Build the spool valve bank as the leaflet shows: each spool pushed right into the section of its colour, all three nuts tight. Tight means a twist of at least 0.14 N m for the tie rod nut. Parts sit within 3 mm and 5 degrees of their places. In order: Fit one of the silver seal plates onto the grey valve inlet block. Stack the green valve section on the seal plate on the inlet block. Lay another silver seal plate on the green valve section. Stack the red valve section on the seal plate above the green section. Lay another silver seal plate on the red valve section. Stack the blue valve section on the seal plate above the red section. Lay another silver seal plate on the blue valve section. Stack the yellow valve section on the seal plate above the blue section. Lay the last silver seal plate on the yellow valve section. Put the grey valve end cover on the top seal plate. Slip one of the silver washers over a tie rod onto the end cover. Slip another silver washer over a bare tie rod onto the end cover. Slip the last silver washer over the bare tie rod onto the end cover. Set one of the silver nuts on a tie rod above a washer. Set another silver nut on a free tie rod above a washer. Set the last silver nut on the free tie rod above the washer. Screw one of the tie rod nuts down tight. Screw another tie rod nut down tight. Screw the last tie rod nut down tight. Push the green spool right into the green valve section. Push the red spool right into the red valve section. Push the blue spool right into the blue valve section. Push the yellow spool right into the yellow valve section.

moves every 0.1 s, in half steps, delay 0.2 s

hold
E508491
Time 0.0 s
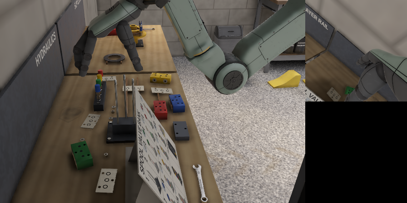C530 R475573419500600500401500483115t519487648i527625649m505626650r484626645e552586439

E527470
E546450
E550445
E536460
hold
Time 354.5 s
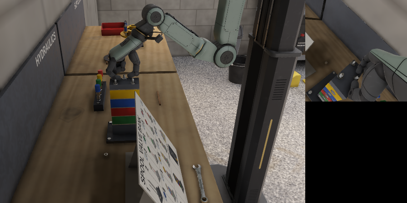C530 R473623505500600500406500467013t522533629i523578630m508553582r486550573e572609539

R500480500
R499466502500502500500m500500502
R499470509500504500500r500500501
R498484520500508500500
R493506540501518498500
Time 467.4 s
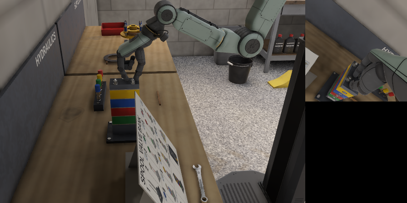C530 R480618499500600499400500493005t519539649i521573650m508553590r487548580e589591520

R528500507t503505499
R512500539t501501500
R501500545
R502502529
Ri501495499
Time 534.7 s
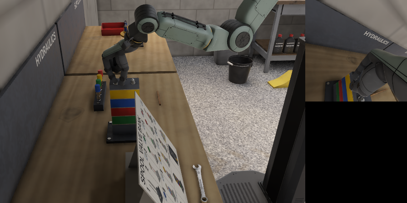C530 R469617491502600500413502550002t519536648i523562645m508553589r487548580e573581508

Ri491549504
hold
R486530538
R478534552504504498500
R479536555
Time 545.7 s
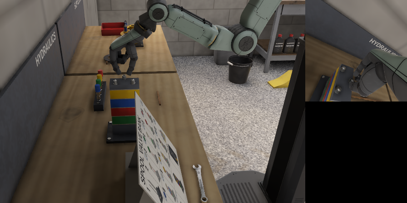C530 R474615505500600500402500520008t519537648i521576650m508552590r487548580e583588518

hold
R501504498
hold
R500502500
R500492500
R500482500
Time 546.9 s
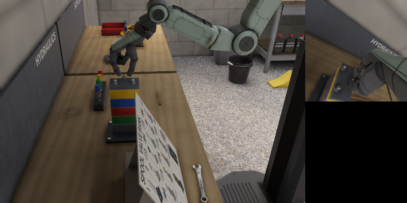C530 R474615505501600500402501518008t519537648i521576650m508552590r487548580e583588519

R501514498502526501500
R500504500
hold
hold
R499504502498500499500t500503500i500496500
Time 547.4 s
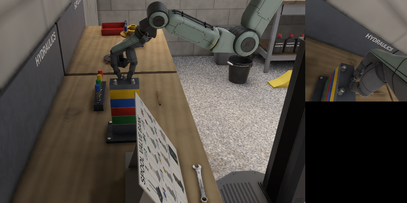C530 R474618505500600500406499535008t519537648i521576650m508552590r487548580e584588517

R499506502t500504500i500495500
R502506501t500504500i500494500
Rt500504500i501493499
Rt500499500i501493499
Ri501492499
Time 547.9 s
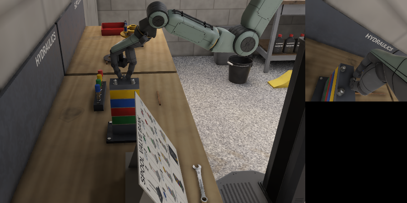C530 R474618505499600500406499535004t519540649i521573651m508552590r487548580e584588517

hold
Rt500501500
R504508498499500497500t502515496i503483494m500500498r500500498
R504508498499514497500t503529489i506470486m500499496r500500496
R503506499499528497500t505538483i508460478
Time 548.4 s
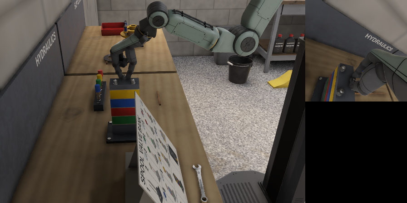C530 R474618505499600500406499535002t519539649i521569651m508552590r487548580e584588517

R504506498501532498500m500500496r500500496
R504506498501534498500t507538483m500500496r500500497
R504506498499536497500m500500496r500500497
R503506499500536496500m500500496r500501497
R503506499500534496500
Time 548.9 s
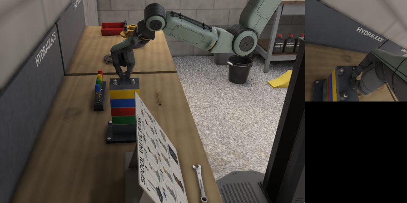C530 R474618505499600499419499559000t515542648i523566650m508552583r487548574e581587514

R505506499501534498500t512537482m500500496r500501497
R505506499501534498500
R505506499499534497500t514537483m500501497r500501497
R504506500499536497500
R504506498500534496500
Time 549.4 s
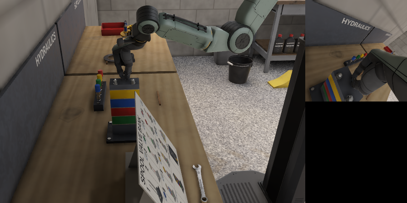C530 R474618505499600500442500582000t514543647i523566650m508552578r487550570e575583510

R504504498500520496500i507463479m500501499r500501499
hold
hold
R504504498500500500500
R500500500
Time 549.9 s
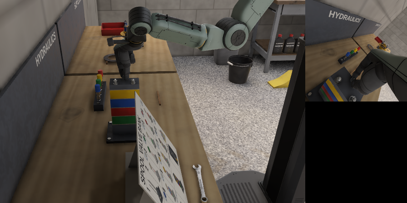C530 R474618505500600500459500591000t517542648i522566650m508554576r487551567e570579507

hold
hold
hold
R500500500t510539482i508463480
hold
hold
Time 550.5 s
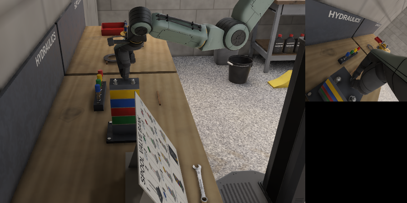C530 R474618505500600500459500591000t519542648i522566650m508554576r487551567e570579507

hold
Rt506530488i506471486
Rt502511497i502490497
Rt499500500i500501500
Rt500499500
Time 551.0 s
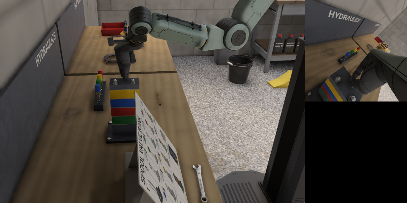C530 R474618506500600500459500591000t521541649i522567650m508554576r487551567e570579507

hold
Rt501500499i500500499
Rt501498499i500502499
Rt500494499i499508499m500499503r500499503
Ri499508500m500500505r500497507
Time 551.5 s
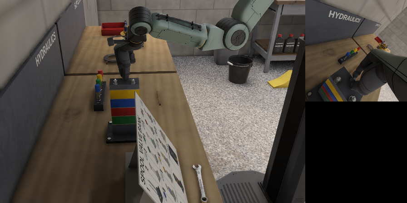C530 R474618505500600500459500591004t520539648i522569650m508554576r487551567e570579507

Rt499498501i499505501m500499509r500498509
Rt499502501
Ri500499500m500501505r500500505
Rm500500503
Rm500500503r500500502
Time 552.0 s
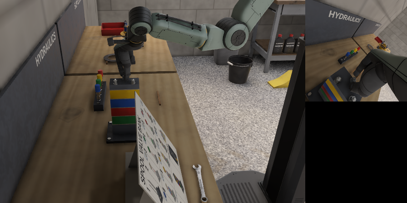C530 R474618505500600500459500591010t520535649i521577651m508552585r487549577e570579507

Rr500500501
R500500500500496500500m500500502
R500502500500476500500
R500504500498454499500
R502504501498438499500
R503504502500426500500
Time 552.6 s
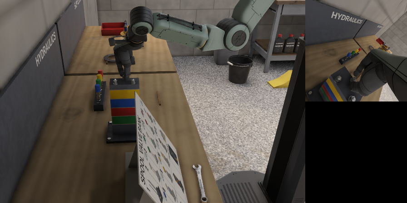C530 R474618505500600500452500588009t520536649i521576650m508553589r487549579e572580508

R502504501501424503500
R500504500499428502500
R500504500499434502500
R500504500499442502500
R500504496499456502500t498499500i500497499
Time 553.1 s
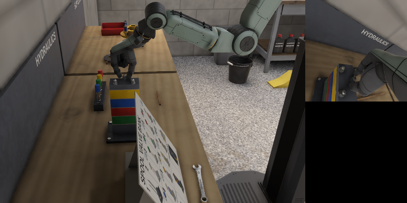C530 R474618505501600500408501540009t520537649i520577650m508553589r487549579e582587516

R498504492499478502500i501496499
Rt498498500
R499504486i501495499
Rt497498500
R499504483497496501500
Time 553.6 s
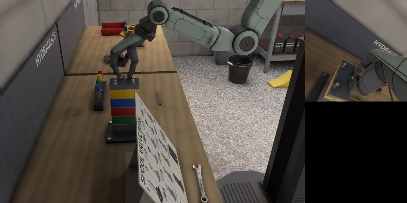C530 R474618507500600500401500511009t521537648i520578651m508553589r487549579e585589520

R498506476497494501500t499503499i501493498m500500499r500500499
R499506471t500507498i501490497m500500496r500500497
Rt501510498i502488497r500500496
Rt501509498i502486496m500500496
R501506470i502486496m500500496r500500497
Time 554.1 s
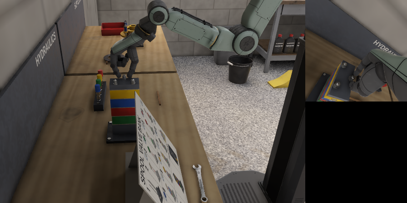C530 R474618507500600501401500511007t520539647i520578650m508553588r487549578e585589520

Rt500494502i501498500m500499504r500500504
R501506468t500492502i500498500
R500506461494492499500t500492502
R499506458494490499500t500492502i501496499m499501502
Ri501494499
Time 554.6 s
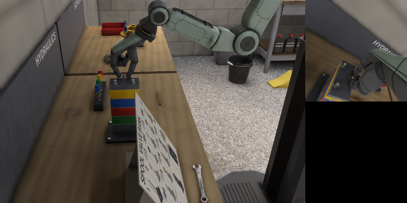C530 R474618507499600501401499511006t519540648i520579651m508552588r487549578e585589520

Rt500494501
Ri502492498
Ri502492498
R496508456493490500500t500502500i502491499
R495508450491488499500t500504500
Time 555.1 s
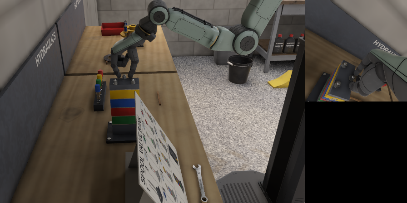C530 R474618507500600501401500511011t519536649i520580651m508553590r487549579e585589519

R495510446490488501500t500505500i501491499
R495510446t500505500i502489499
Rt500505500i502488499
R495510446t500505500i502487499
Rt500502500i502485498
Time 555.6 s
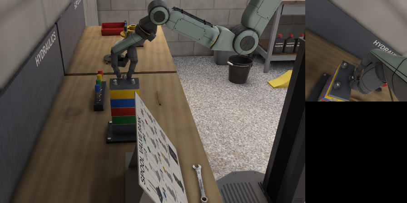C530 R474618507500600500401500511005t520541649i520578652m508553590r487549579e585589519

Rt501512496i504477493m500500499r500500499
R495510446t503526489i507463485m501500496r500500496
Rt505538481i510451475
R498510445493498500500m500500496r500500496
R503508444492512498500t510524488i510454476m500500496r500500497
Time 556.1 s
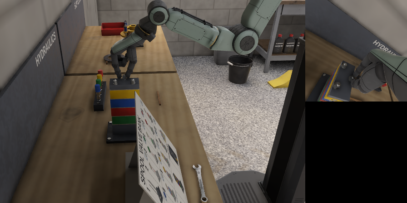C530 R474618507499600500401499512000t515548647i520575652m508553587r487549577e585589519

R508506442492520498500t507517491i509456477m500500496r500500497
R507508444492524498500m500500496r500501497
R505508447492526498500r500501497
R506508450492526498500i509454476m500500496r500501497
R508508451492526498500t509513493i509456478r500501497
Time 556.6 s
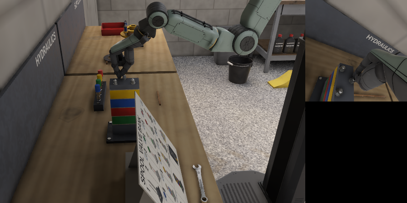C530 R473618506499600500406499535000t515565640i521572652m508554583r487549572e584588517

R507506453493526496500t509514492i510455477m500500497r500501497
R509506454493528496500t509512492i510456477m500500497r500501498
R509506457495530497500t508511493i510457479m500500497r500501498
R510506459495530497500t507503497i509463485m500500497r500501497
R514506462497530498500t506496500i506470489m500500497
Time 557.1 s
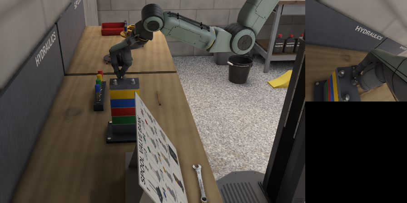C530 R472618505499600499420500560000t514567638i521572652m508556581r487551568e579586513

R510508467497520498500t506500498i509464486m500500497r499502499
R512510472t506508493i512454478m500499498r500501501
Rt505507494i512454478m500498498r500500501
R512510477t505507494i512455479
Rt504501498i510462485m500500497r500501498
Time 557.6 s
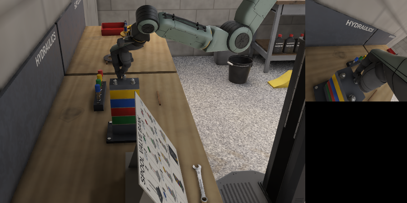C530 R472618503499600498436501576000t517566636i520575653m508556577r486553566e575582509

R512508472t503497500i508467488
R512504472t502492502i507476493m500499501r500499501
R510498476t501481505i504493499m500497508r500496507
Rt499468510i502506501m500496509r500497513
Rt497467511m500499511r500498508
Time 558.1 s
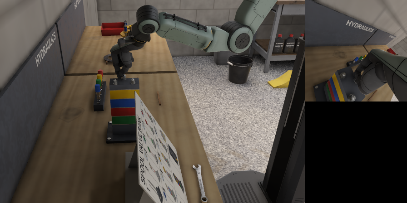C530 R473618503500600499435501576000t520564634i522577653m508555576r486552566e575583509

Rt499478508i498504499r500499507
R499504502498500499500t501495504i499501499m500500505r500500504
Rt501501502i500496497r500500503
Rt501503501i500495496m500500501
R502502501500498500500t500503501i499496496
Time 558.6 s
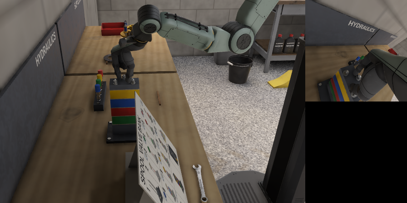C530 R474617499500600497434502575016t518531646i522581653m508553588r487548579e575583508

R500500500500482500500
R501500503500464500500i499501502
R501502510502446501500t500501500i499502503
R501502514501434503500
R502504513501430503500
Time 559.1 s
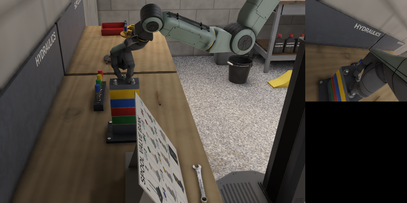C530 R474618500501600498421502561010t519535648i521576650m508553589r487548579e578584511

R500504512502432501500i500502500
R498506511500434500500t500501501
R498506511500434500500
R501506510500442500500
R502506508500456500500i500501500
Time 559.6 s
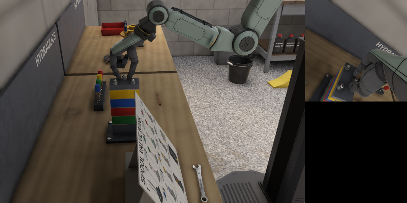C530 R474618504500600499400500501009t519536648i521576651m508553590r487548579e584589520

R501506505500472500500
hold
R500506500499498497500
Ri500499499
hold
